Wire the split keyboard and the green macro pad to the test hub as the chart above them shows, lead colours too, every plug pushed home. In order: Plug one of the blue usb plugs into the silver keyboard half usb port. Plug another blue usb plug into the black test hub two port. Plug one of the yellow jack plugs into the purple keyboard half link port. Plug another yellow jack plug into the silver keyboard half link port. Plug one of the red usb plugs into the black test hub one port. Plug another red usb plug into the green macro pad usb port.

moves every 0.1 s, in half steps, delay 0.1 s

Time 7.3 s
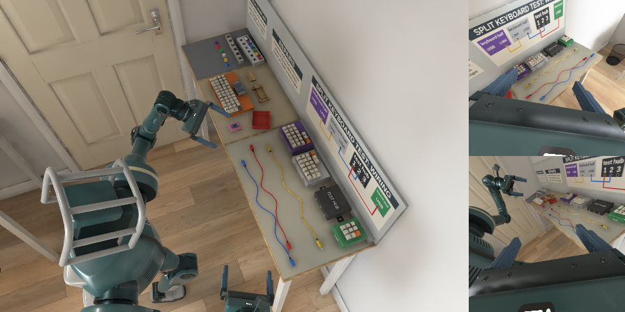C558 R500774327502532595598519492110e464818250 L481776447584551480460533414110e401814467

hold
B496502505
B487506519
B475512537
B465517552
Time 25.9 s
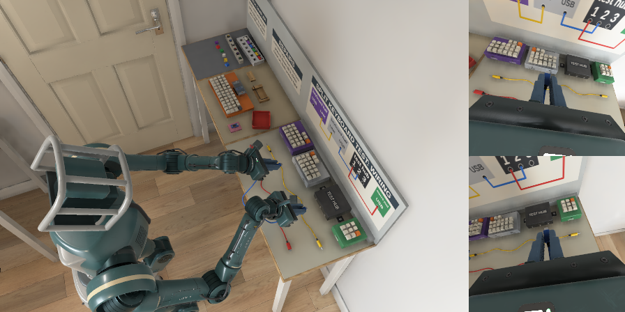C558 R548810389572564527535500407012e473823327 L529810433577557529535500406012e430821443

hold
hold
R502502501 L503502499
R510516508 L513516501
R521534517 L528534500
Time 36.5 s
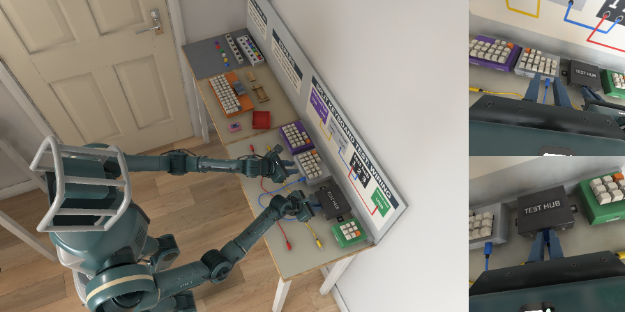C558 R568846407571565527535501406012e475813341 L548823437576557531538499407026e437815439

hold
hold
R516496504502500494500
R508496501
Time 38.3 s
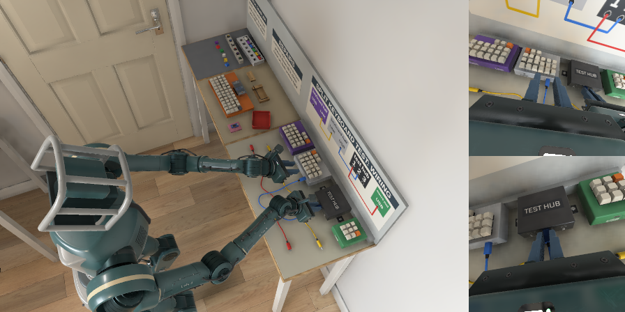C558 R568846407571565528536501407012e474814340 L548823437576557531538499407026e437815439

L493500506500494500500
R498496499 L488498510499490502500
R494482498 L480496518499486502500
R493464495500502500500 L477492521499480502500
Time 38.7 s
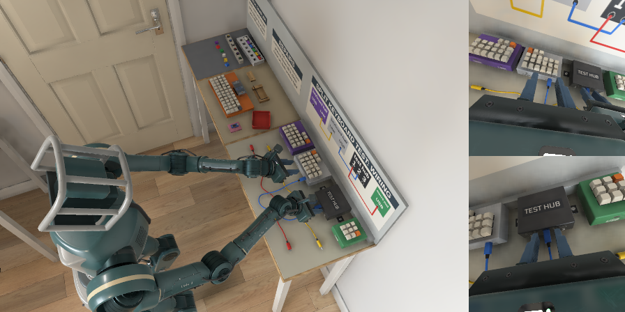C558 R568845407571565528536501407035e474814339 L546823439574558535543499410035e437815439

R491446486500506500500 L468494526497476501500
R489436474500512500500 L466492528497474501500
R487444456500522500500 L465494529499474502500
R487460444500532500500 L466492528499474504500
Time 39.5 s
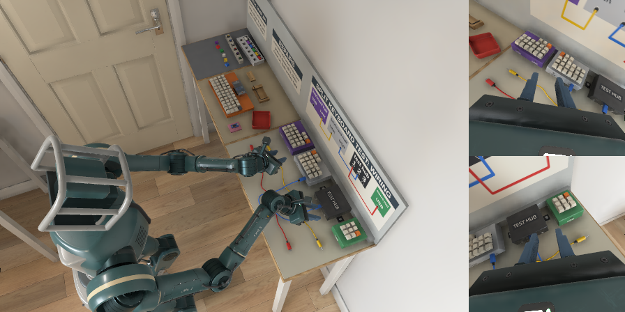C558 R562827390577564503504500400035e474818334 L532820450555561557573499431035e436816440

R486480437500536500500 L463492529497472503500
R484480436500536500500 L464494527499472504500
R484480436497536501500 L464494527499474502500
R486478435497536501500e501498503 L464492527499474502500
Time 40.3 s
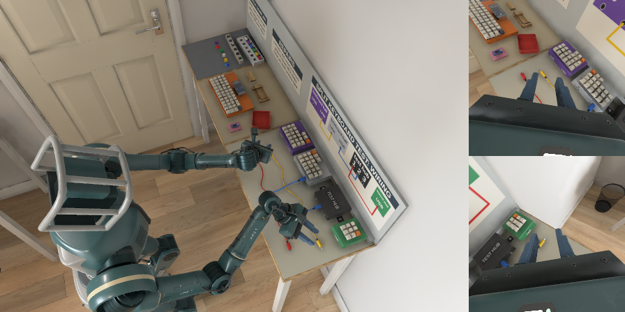C558 R556818363568564465454500411035e475818332 L518817461529564571593500462035e436815441

R494496483500510500500 L491498507500494500500
L497500501500498500500
hold
hold
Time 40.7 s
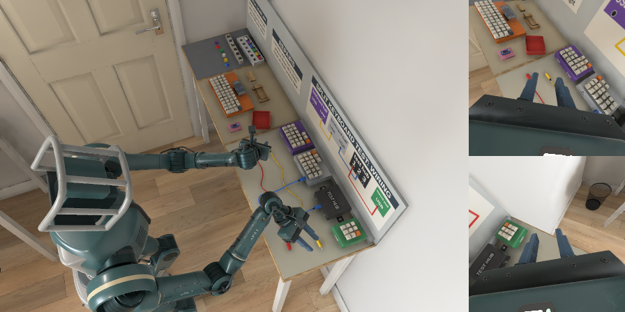C558 R555817360566564460448500415035e475818332 L516817463526564572594500466035e436815441

hold
hold
L499500502
R501500503
hold
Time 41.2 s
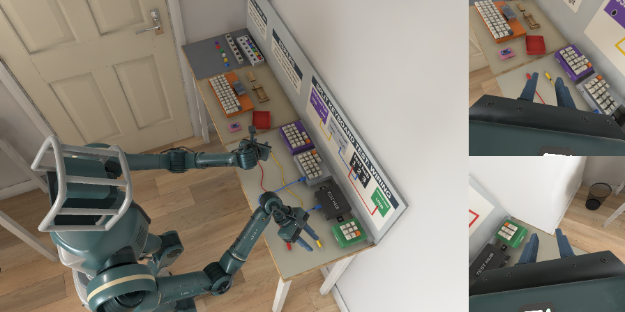C558 R555818360566564460448500414035e475818332 L516817463526564572594501466035e436815441

hold
hold
B503502500
B511509500
B520517500
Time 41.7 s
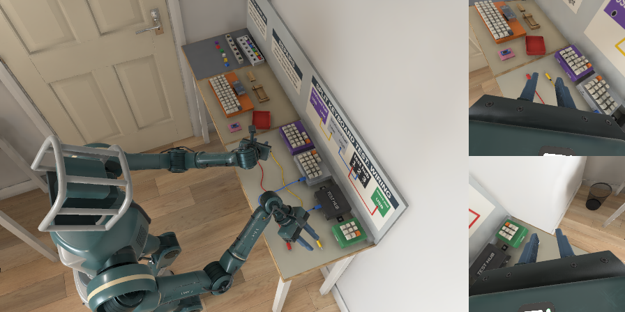C558 R556817361566564460448500414035e477818334 L517816464526564573594500466035e437815443

B526521500
B524519500
B515512500
hold
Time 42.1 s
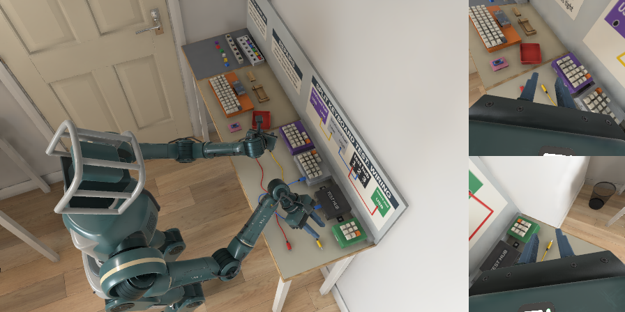C558 R563818373565564460448500414035e483818344 L523817476526564572594501466035e443815453

hold
hold
hold
hold
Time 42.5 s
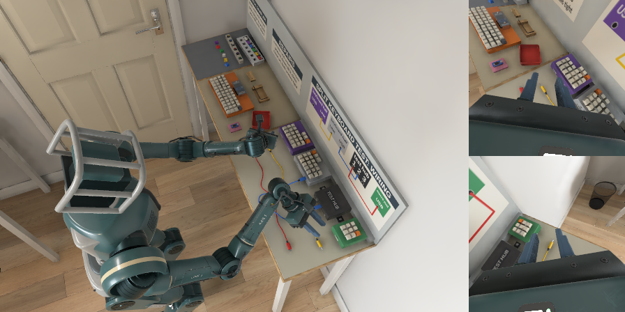C558 R562818372566564460448500414035e482818344 L523817475526564572594501466035e443815453

hold
R503508499500506500500 L502508501500494500500
R504520500500514500500 L505520504500488500500
R510532502500522500500 L508532507500478500500
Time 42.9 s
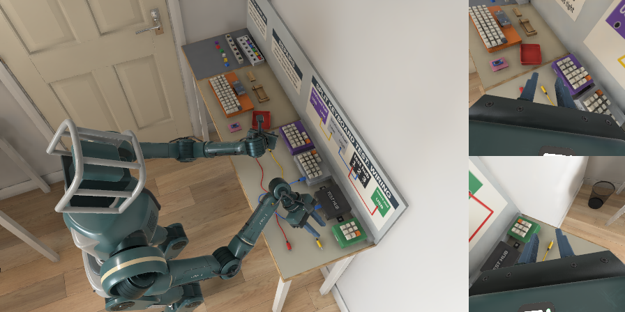C558 R563820372564564457444500417035e482817345 L523819475523564573595501470035e444814452

R513542501500528500500 L510542508500472500500
R513550501500532500500 L510550506501470498500
R511554498500530500500 L508554507501472498500
R506548500501520498500 L505550504500482500500
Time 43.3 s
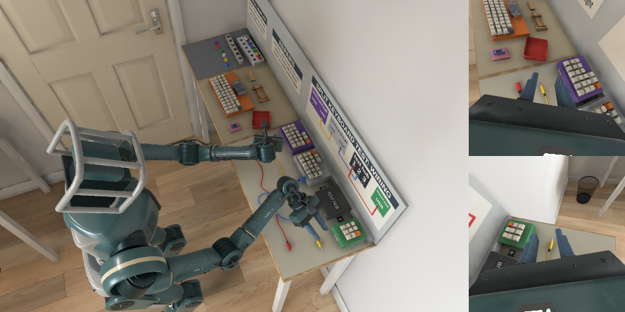C558 R565830372553564444427499431035e483811352 L525829477507564577600500491035e449810445

R502538501 L502536501
R500522500 L500520500
hold
hold
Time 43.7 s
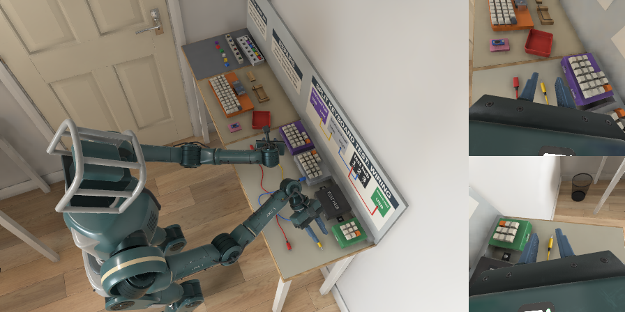C558 R566835372551564443425500434035e482811354 L525834477505564577600500494035e449810444

hold
hold
hold
R501500498
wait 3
R501514498499502502496 L499516502500500500497
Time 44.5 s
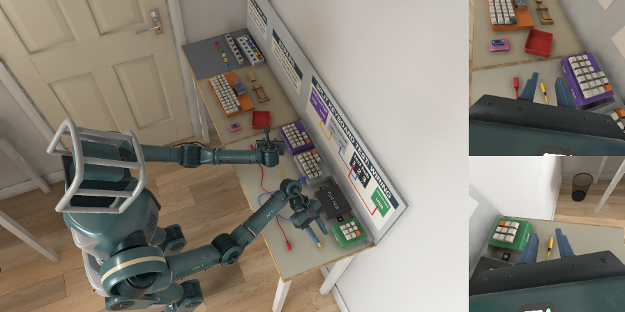C558 R566835372551564443425500434035e482811353 L525834477505564577600500493035e449810444

R501530498 L501532503
R503546499 L503548503
R503556499502500501500 L502554501
R500554500 L500552500498500499500
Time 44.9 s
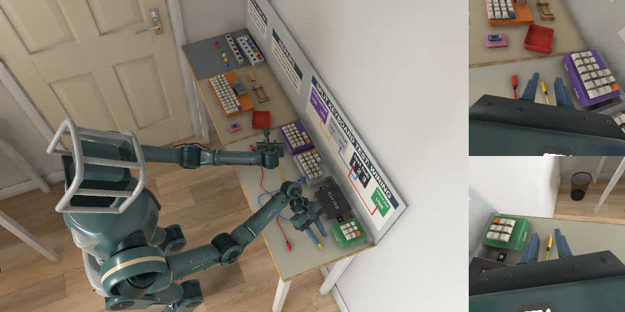C558 R566842371550564442425499434031e482812354 L526842478505564577600501494032e448812443

R500542500 L500542500
R500528500 L500530500
R500520500 L500522500
hold
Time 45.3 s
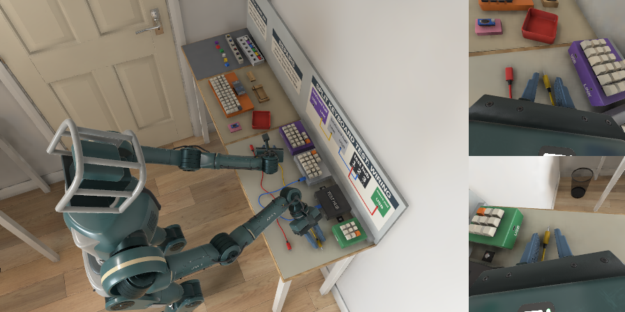C558 R566850371550565442425500434031e481813355 L526849478505564577600500494032e448813441

R500508500
hold
hold
R500508500499500502469 L500510500499500502469
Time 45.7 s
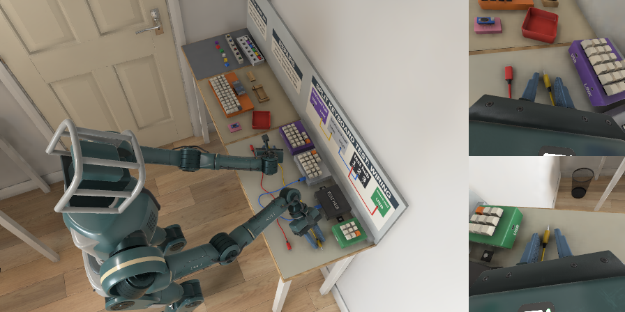C558 R566850371551564442425500434031e481813355 L526849478505564577600499494031e448813441

hold
hold
L499510502497500501500
hold
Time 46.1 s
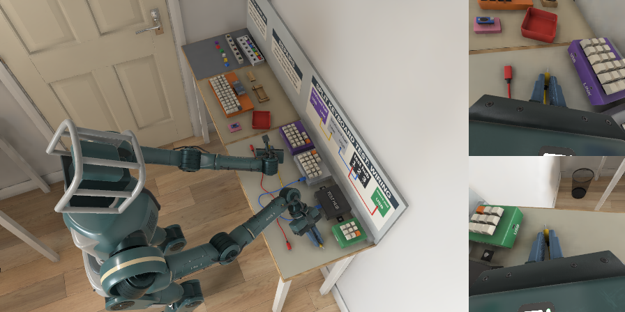C558 R566850372551564442425500434010e481812355 L526849477505564577600499494010e448813441

hold
hold
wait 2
Le500494517
Le502486529
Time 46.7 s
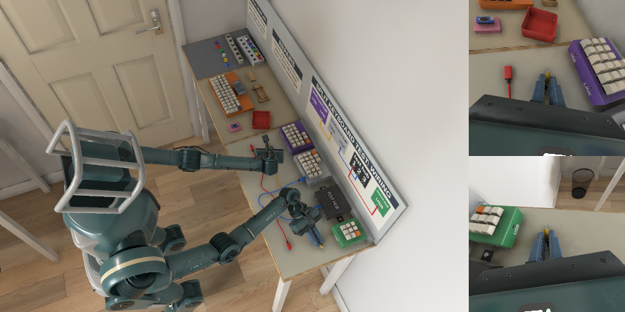C558 R566850372551564442425500434010e481812355 L526849477505564577600499494010e448812442

Le502482529
Le503480525
Le504480523
Le505478521
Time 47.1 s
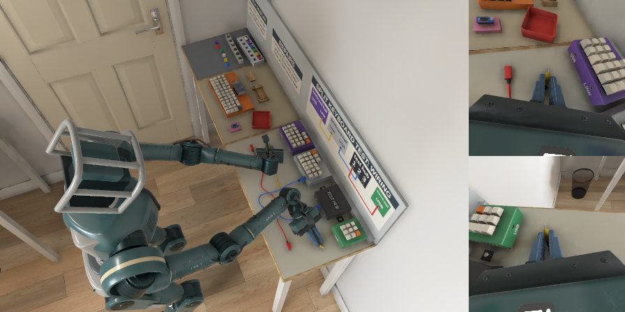C558 R566850372551564442425500434010e481813355 L526849477505564577600499494010e449808448

Le505476519
Le504474517
L499512504e506474513
Le506474511
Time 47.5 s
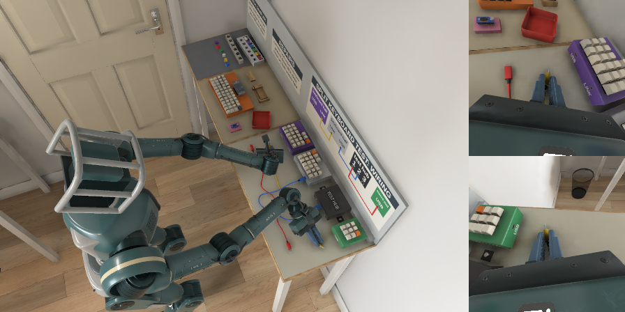C558 R566850372551564442425500434010e481812355 L526849477505564577600499494010e451802451

Le507474509
Le508474507
Le507472505
Le507472503
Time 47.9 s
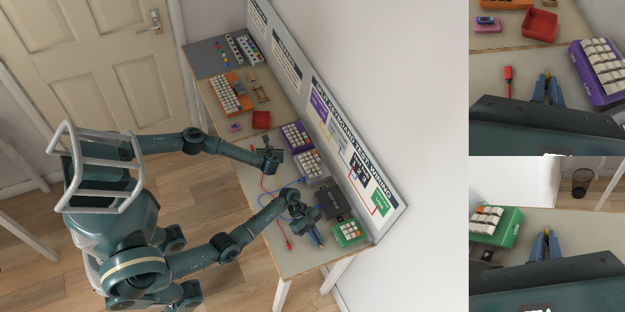C558 R566850372551564442425500434010e481812355 L526849477505564577600499494010e453796452

Le509474499
Le508474497
Le509474493
Le507476492
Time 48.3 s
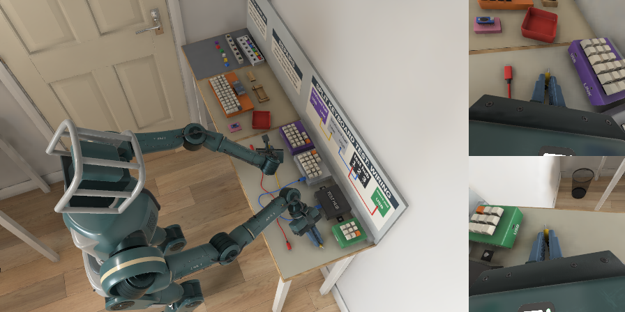C558 R566850372551564442425500434010e481812355 L526849477505564577600499494010e454789451

Re507498492 L499512504
Re515494482
R501508498e519490479
Re518486481
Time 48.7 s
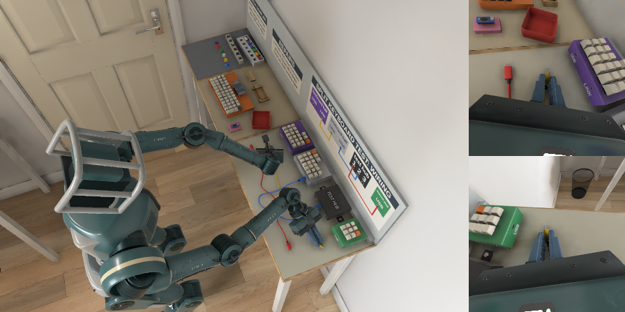C558 R566850372551564442425500434010e483811352 L526849477505564577600499494010e455787451

Re517484483
Re517482483
R500508500e517480485
Re516480487
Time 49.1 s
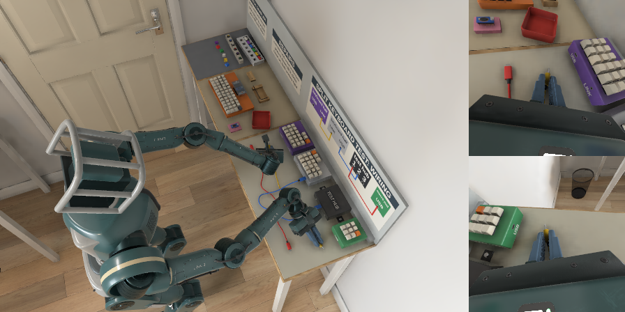C558 R566850371551564442425500434010e487807349 L526849477505564577600499494010e455787451

Re514478491
Re512478490
Re514476492
R500508500501500503500e512476492
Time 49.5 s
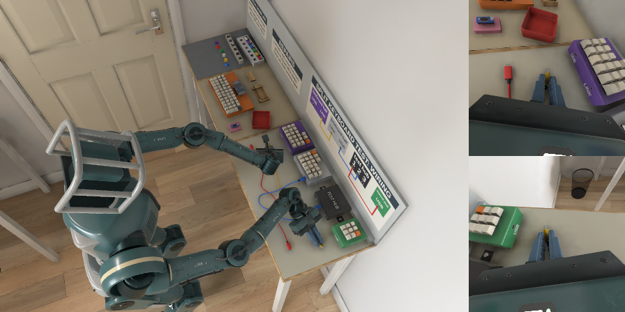C558 R566850371551564442425500434010e490802347 L526849477505564577600499494010e455787451

Re510474495
Re510474497
Re509474499
Re507474503
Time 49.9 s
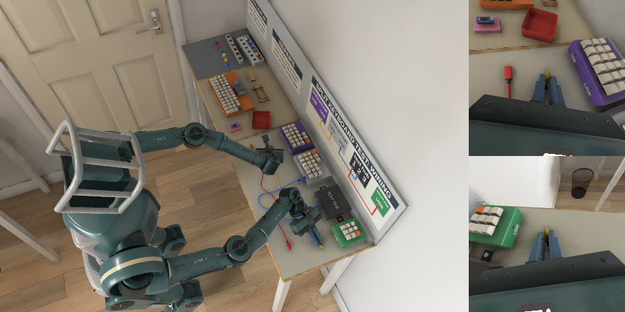C558 R566850371551564442425500434010e492797347 L526849477505564577600499494010e455787451

Re507474505
Re504474506
R499510502e502474507
Re500476511
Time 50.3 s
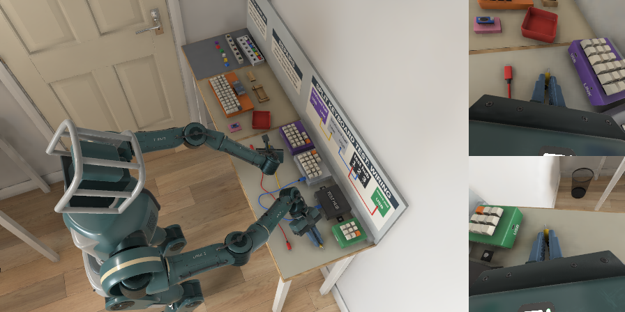C558 R566850371551564442425500434010e493791348 L526849477505564577600499494010e455787451

Re499476513
R496500500e504470501 L495502502
R490484498e510462485 L487486499
R481460493 L480462497
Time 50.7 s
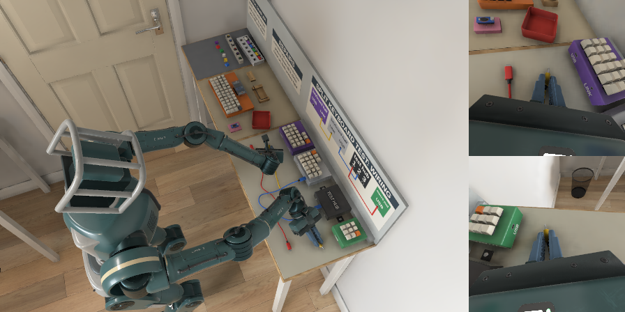C558 R565849371550564442425499434010e494784348 L525849477505564576600500493010e454786453

R475436488 L473438492
R466430487 L466430487e485440546
R457434483500498500500 L457434483500502500500
R445442481500494500500 L445444481499504502500e476436545
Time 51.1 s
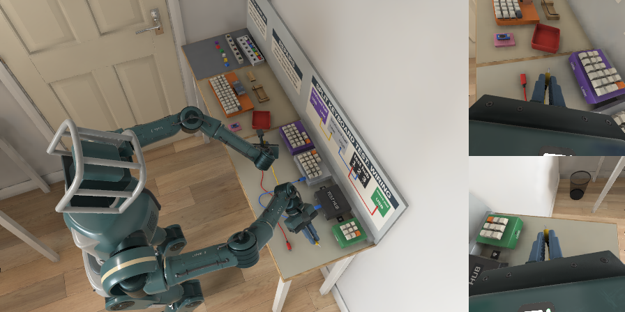C558 R558836369551564443425500433010e498772338 L518835475506564576600499492010e451774463

R432454476500490500500 L433456474499508502500e473440543
R423468472499488502500 L424470469501512503500
R416480472499488502500e497454445 L419480467502514501500
R416482472500488500500e494454455 L417482466500514500500
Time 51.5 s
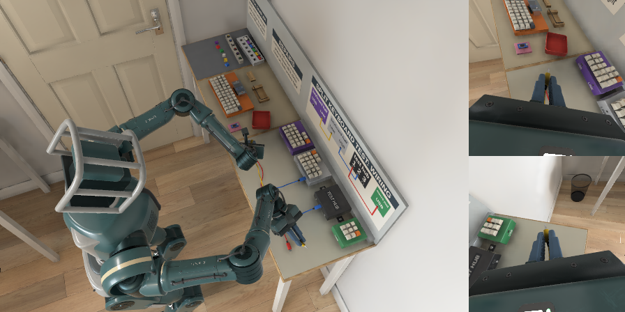C558 R543828363556565448432500427010e499761324 L503828468513564576599500484010e444763473

R415484471500486500500e493466457 L416484468499514502500
R415484471499486502500e493474457 L417484466499514502500
R415484471499486502500 L419482465500514500500e476470517
R424486475500488500500 L426484469500512500500e483460504
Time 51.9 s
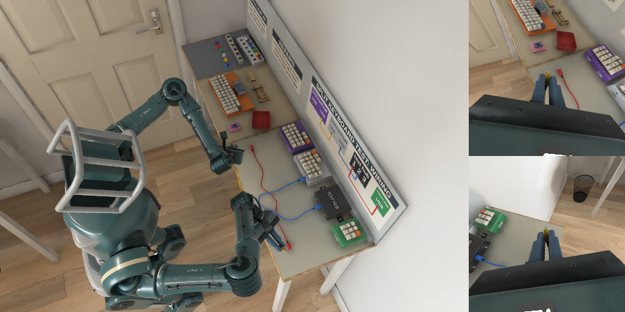C558 R525824357561565454440500420010e497754315 L485824461521564574596499473010e438757479

R440488479500490500500 L438488476501510503500e489470500
R461492485497494501500 L459494484499506502500e493486502
R481498493497496501500 L481500493
hold
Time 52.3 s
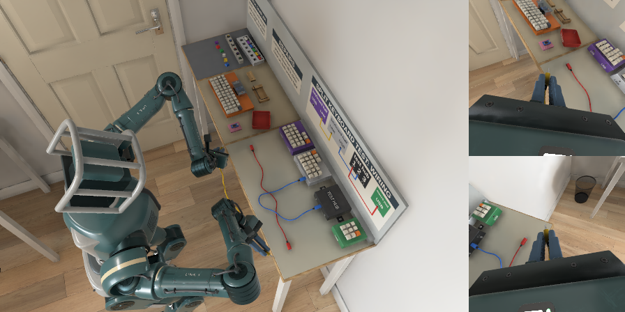C558 R515822354563564457444500417010e496752312 L476822458525564572595499468010e436753480

R500502500
hold
hold
hold
R510496519500492500500 L517496500502508501500
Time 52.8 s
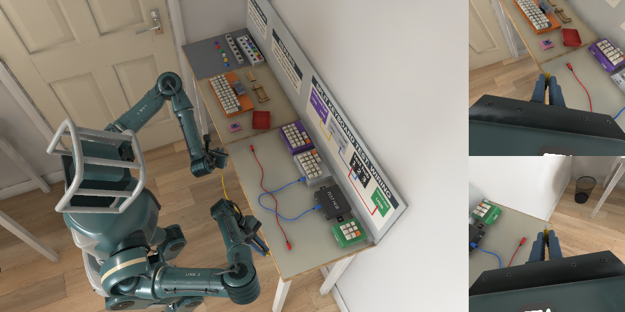C558 R515822354564564457444500417010e496752312 L476822458524564572595500468010e436753479

R520490538500484500500 L536492501502516501500
R532486555500476500500 L554490504500524500500
R540482569500468500500 L567488504498532499500
R545480579503464499500 L575486505500536500500
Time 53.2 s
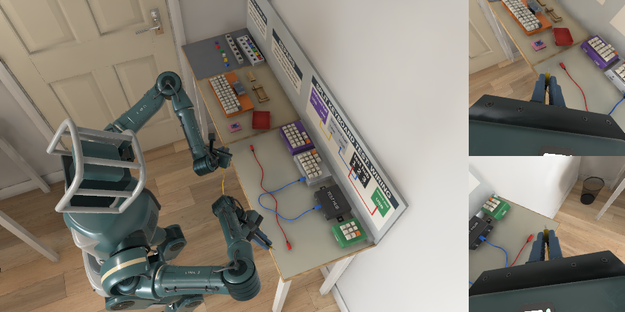C558 R520820363568564466456499410010e496751316 L485820458534564569590500456010e435752480

R546480582503462499500 L578484504500536500500
R546482582500462500500 L578484502501536498500
R544480581500462500500 L578484502501536498500
R542480580501462498500e497492518 L576486503500536500500e489492506
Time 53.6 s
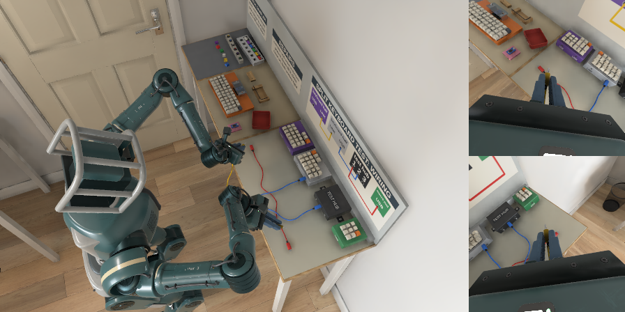C558 R530816380575565486482500402010e496750320 L501817459551564558575500434010e433751482

R544480581501462498500e497492518 L577484502498536499500
R544482581500462500500 L577484502498536499500
R542482580502464501500 L577484502501536498500
R540482580502464501500 L575486501501536498500
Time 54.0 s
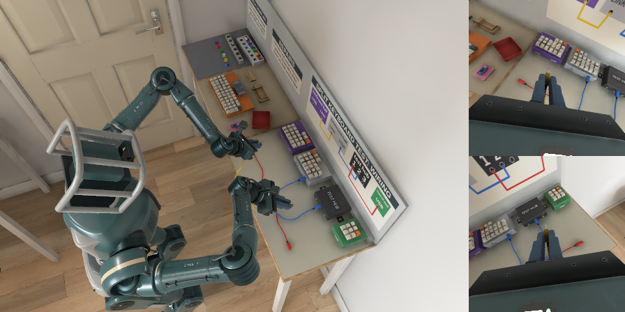C558 R539812397576564506509499400010e496749324 L518814459564564543556500417010e432750483

R538482575503466499500 L569486499498534499500
R530486561501472498500 L556490500498528499500
R523490545500478500500 L540492501500520500500
R512494524500488500500 L522496500500510500500
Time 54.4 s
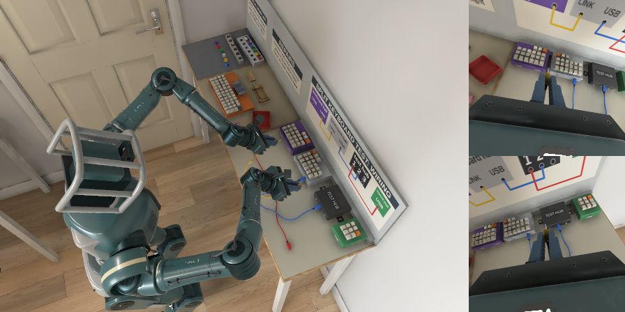C558 R547809412573564524531500405010e496751328 L531811459572564527536500407010e432752483

hold
hold
hold
hold
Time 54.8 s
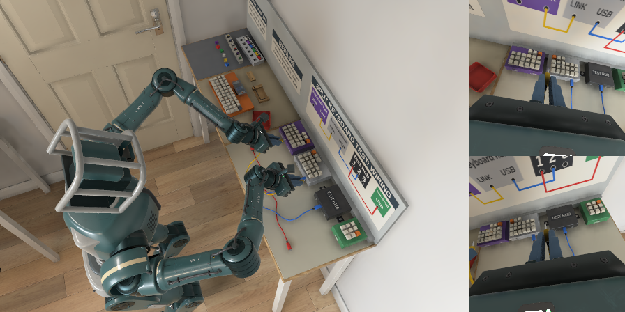C558 R548808414572564526534500406010e496751328 L533811459573564526533500406010e432752483

L500500500
R500500500 B502502501
B507509504
B514518507
B518523510
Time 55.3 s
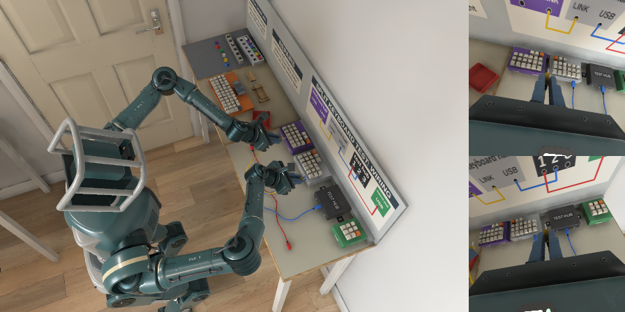C558 R548808419572564527535500406010e498751333 L533810465573563527534500406010e433752487

B518523510
B514518508
hold
hold
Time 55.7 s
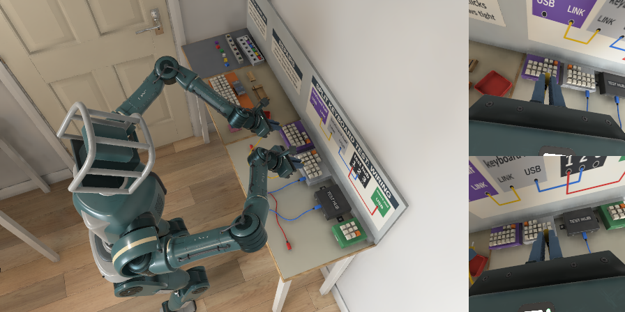C558 R550808433571564528537500407010e501751345 L534811478572564528536500407010e433752498

hold
hold
hold
hold
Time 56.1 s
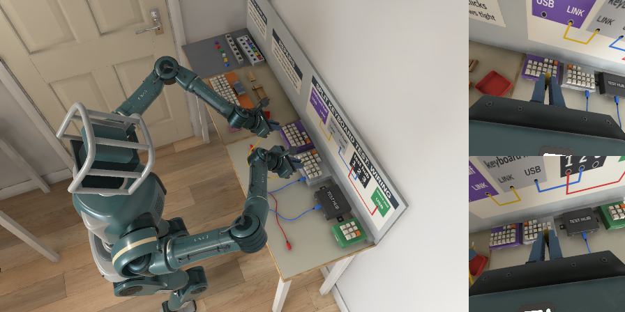C558 R550808432571564528537500407010e501751344 L534811477572564528536500407010e433752497

hold
hold
hold
hold
R498516504 L502516494
